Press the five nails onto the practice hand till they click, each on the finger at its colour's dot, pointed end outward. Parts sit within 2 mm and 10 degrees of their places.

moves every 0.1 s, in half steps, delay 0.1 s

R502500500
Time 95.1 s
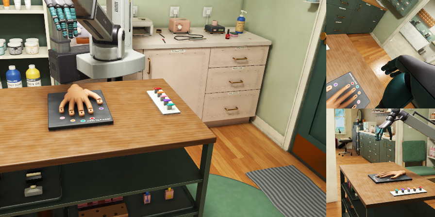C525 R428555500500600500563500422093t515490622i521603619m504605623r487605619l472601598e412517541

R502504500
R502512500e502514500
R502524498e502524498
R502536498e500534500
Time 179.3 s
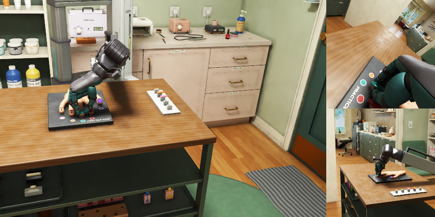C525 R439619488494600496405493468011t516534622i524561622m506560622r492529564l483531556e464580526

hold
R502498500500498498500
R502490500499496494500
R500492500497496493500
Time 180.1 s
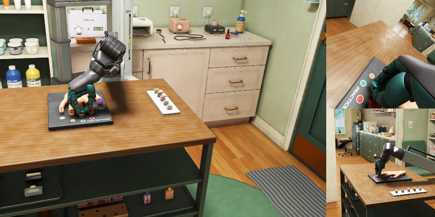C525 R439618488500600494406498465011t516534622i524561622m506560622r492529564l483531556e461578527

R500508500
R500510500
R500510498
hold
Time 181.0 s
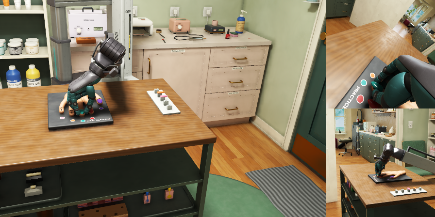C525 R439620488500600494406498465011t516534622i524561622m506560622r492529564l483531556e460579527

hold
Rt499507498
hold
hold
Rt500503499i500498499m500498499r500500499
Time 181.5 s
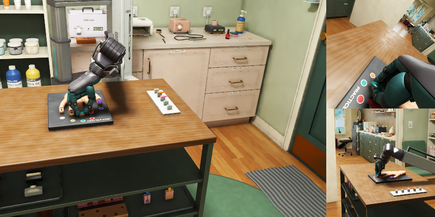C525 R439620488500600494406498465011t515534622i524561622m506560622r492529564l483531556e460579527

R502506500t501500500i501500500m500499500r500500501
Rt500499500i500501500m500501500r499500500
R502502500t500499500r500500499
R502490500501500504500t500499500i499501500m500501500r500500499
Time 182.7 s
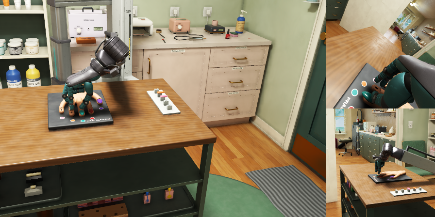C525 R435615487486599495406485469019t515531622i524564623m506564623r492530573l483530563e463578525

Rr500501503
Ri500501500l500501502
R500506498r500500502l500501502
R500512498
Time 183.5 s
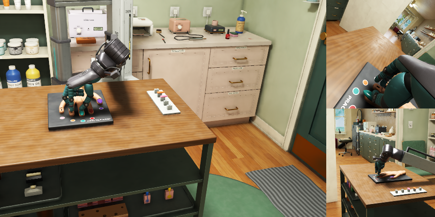C525 R435616487486599494406485469017t516533621i524565623m506565623r492531578l482532570e464580526

R498520498
Rt498495503
Rt497494503
Rt497493503
R497516496502500502500t497491503i500501500m500502500
R502502500502490502500t496490503
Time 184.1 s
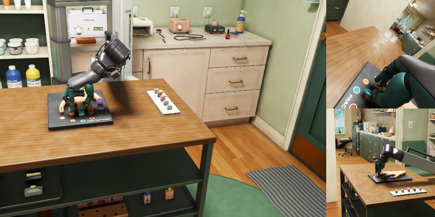C525 R435617488486599494406485468016t516534620i524565623m506565623r492531578l482532570e463580526

R507486507502478500500t496489504
R524470522502468498500t496489503
R541458535502464498500t500499500
R555460545502462498500t502504498
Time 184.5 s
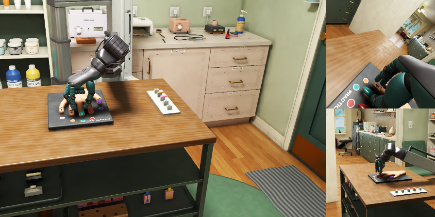C525 R438614489488599494412487455028t513524624i524566623m507567623r492531578l482532570e463577531

R565470551502462498500t502505498
R570480556504460497500
R572486558504460497500
R574492555504462497500
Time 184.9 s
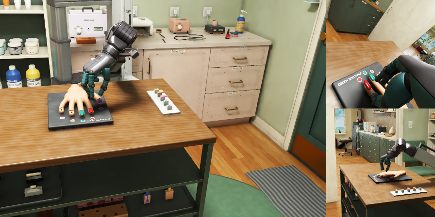C525 R451607500492599492428489432023t514528622i524566623m507567623r492531578l482532570e468571548

R574496555504462497500
R574502555504462497500
R572504558506462497500
R572506558506462497500
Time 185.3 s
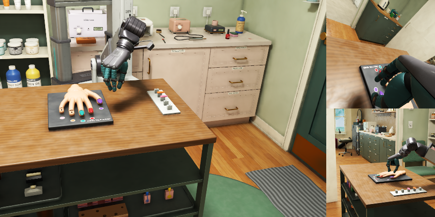C525 R467606513495600492450491414023t514528622i524566623m507567623r492531578l482532570e473570563

R572510556506462497500
R571512554506462497500
R573514553506462497500
R574518555506462497500
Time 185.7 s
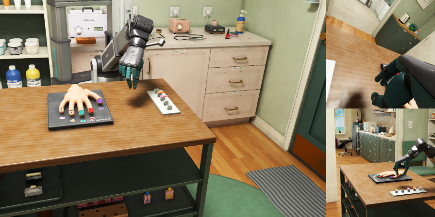C525 R482607525498600495477494403023t514528622i524566623m507567623r492531578l482532570e478571576

R571522554506462499500
R562524547504462499500
R554524541504462499500
R542522531506466499500
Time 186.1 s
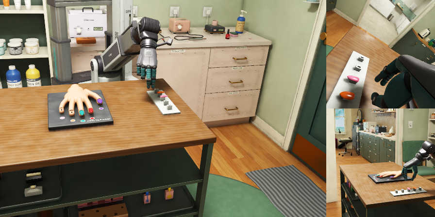C525 R497611537499600497505497400023t514528622i524566623m507567623r492531578l482532570e483575585

R535520522506470499500
R523516514504478499500
R512512508502486500500
R505508503
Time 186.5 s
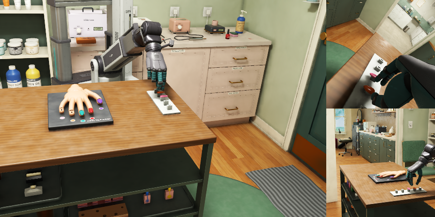C525 R505616543500600500527500404023t514528622i524566623m507567623r492531578l482532570e484578588

hold
hold
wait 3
R499502496
hold
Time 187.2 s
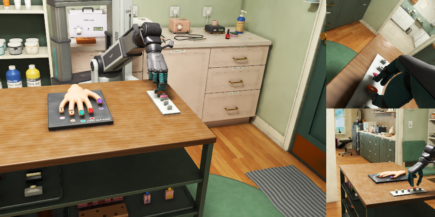C525 R506616543500600500529500404023t514528622i524566623m507567623r492531578l482532570e484579588

hold
hold
R502506498
R502514498500498500500
R502518500
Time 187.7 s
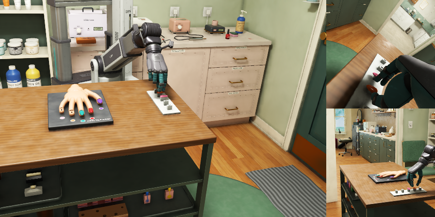C525 R505617543500600500529500404023t514528622i524566623m507567623r492531578l482532570e484579587

R502518500
R502514498
R500510498
hold
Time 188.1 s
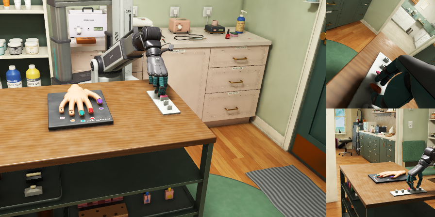C525 R506621543500600500530500405023t514528622i524566623m507567623r492531578l482532570e484582588

hold
hold
R502502500
R502504500t501501500i500497499m500499500
Rt501505500i500494499m500496500
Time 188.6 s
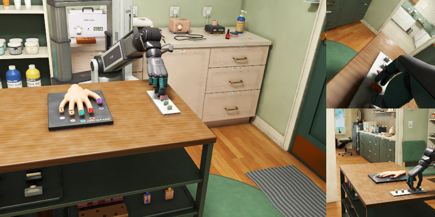C525 R506621543500600500530500405022t515529622i524565623m506567623r492531578l482532570e484583588

hold
Rt500505500m500496500
Rt500504500m500496500
Rt500504500i500499500m500496500
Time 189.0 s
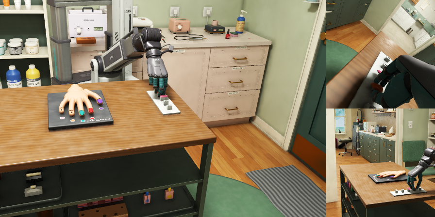C525 R506622543500600500530500405013t515533622i524560622m506562623r492531578l482532570e484583588

Rt500499500m500501500
Ri500498500m500501500
Rt500505498i499501500m500497499r500500499
Rt501510497i499499500m499494499r500499497l501500498
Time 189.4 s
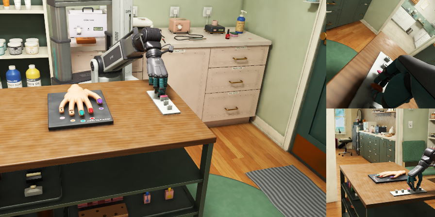C525 R506622543500600500530500405013t515533622i524560622m507562623r492531578l482532570e484583588

Rt501511496i499498499m499494498r500499496l502499496
R500496498t500509497i499496499r500499496
R500492498r500499496l502499496
R500488498r500499496l501499496
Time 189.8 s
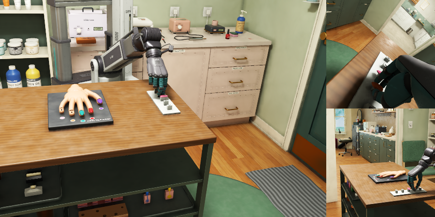C525 R506621543500600500530500405010t516536622i523561622m506561623r492530575l483531566e484583588

R500484500r500499496l501499496
R500480500r500499496l501499496
R502478498r500499496
Rr500499496l500500498
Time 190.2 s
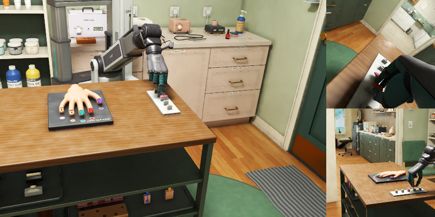C525 R506617543500600500530500405010t515536622i523561622m506561623r492529570l484530561e484580588

R500496498r500499496
hold
Rt499508498r500500497l500501499
R500500498500502500500
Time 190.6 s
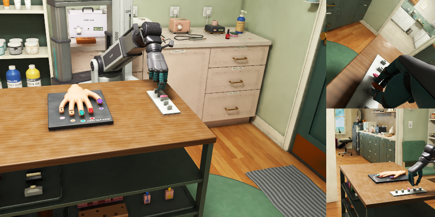C525 R506616543500600500530500405010t515536622i523561622m506561623r492528567l483530559e484578588

R490492490500512500500
R476484480500522500500r500500497l501501499
R460482469500532500500
R447484459498536500500
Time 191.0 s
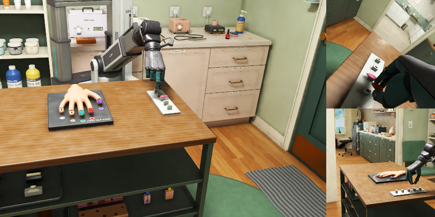C525 R502614541500600500519500402010t514535622i523560622m506561623r492528565l483531557e483577587

R438486451498538500500
R431488446500540500500
R428490444500538502500
R428490444498538502500
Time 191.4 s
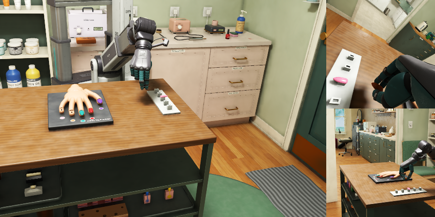C525 R488611530501600500490500400010t514535622i523560622m506561623r492528564l483531556e479574579

R426492445498540502500
R426494445498540502500
R428496442500538502500
R428498442500538502500
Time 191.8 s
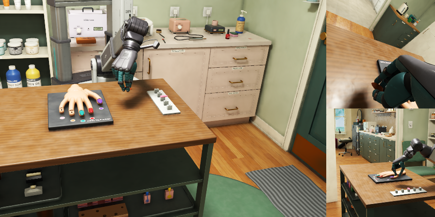C525 R473609519500600500462499407010t514535622i523560622m506561623r492528564l483531556e474572568

R426498443498538502500
R426498445498540502500
R428500444500540502500
R428502442500538502500
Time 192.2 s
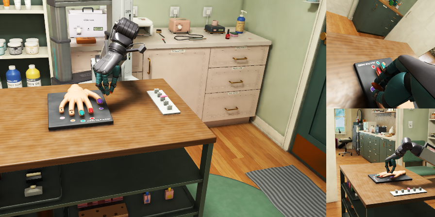C525 R457608507499600500437499422010t514535622i523560622m506561623r492528564l483531556e468570555

R428502442498538502500
R428502444498538502500
R436504451500538502500
R443504458500538502500
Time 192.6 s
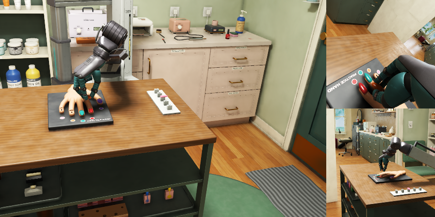C525 R440609494498600501416499446010t514535622i523560622m506561623r492528564l483531556e459570534

R454504464498534502500
R466506472498528500500
R478506482500520500500
R486504488500514502500
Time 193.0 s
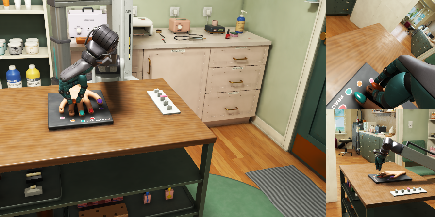C525 R432610488498600500407498464010t514535622i523560622m506561623r492528564l483531556e456570525

R493502493
hold
R502500500500500500500
hold
R502502500
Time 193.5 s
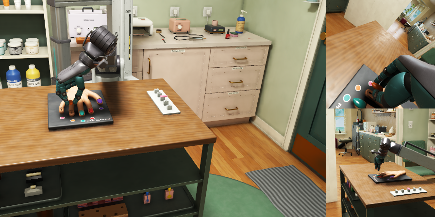C525 R431611487498600501405498468010t514535622i523560622m506561623r492528564l483531556e455571522

R502510500502502500500
R502520500502504500500
R502526500502504500500
R500528500502504500500
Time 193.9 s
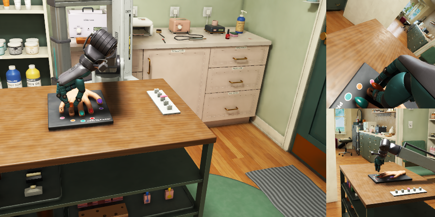C525 R431613487498600502405498470010t514535622i523560622m506561623r492528564l483531556e455572522

R500522500
R502516500
R502512500
R500510500
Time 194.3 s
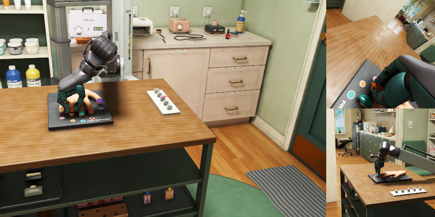C525 R431618487498600502404499471010t514535622i523560622m506561623r492528564l483531556e455577521

R500508500
R502508500t499508497i500497499r499501498
hold
hold
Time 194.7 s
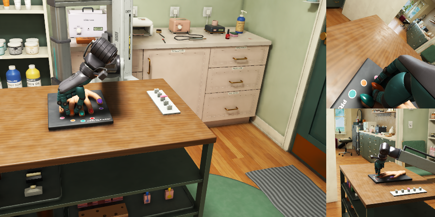C525 R431619487498600502404499471010t514536622i523560622m506561623r492528564l483531556e455578521

hold
Rt499504499i500498500m500497499r500500499
Rt500500501i499500500m500499500r500499500l501500500
Rt500499500i500501500m500501500r500499500l501500500
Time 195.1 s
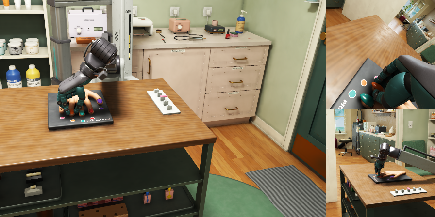C525 R431619487498600502404499471011t514535622i523561623m506561623r492528564l483531556e455578521

Ri500501500r500501500l500500501
Rt500499500i500501500m500501500r500501500l500500501
Rt500499500i500502500m500501500l500500501
Rt500498500m500502500l500500499
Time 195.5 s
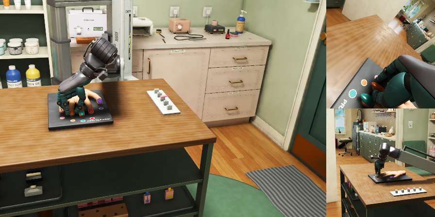C525 R431620487498600502404499471014t514534622i523562623m506563623r492529565l483531557e455578521

Ri500502499l500500499
Ri500500499
Rt500498500i500499500
R500494500498500502500i500498500m500499500l500500501
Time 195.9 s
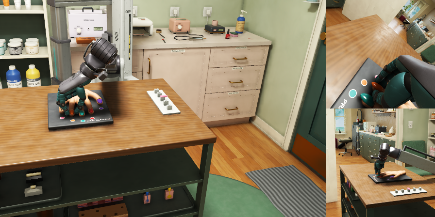C525 R431620487498600502404499471016t514534622i523564622m506565623r492529565l483531556e455578521

R500484500497500505500i500497500
R498476500496498509500t500498500i500498500r500500502l500500503
R492476500494496513500i500501501r499500503l500500505
R486482499492496514500t501499500m500501500r499501509l500500506
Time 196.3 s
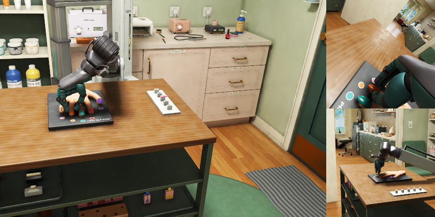C525 R430616487493600500405493470016t514531622i523561622m506564623r492529566l483531558e456577522

R482494499492498514500i500502501l500501509
R486504501496498509500r500502506l500500505
R494510499r500501503l500501504
R500514498i500501500r500501503l500501502
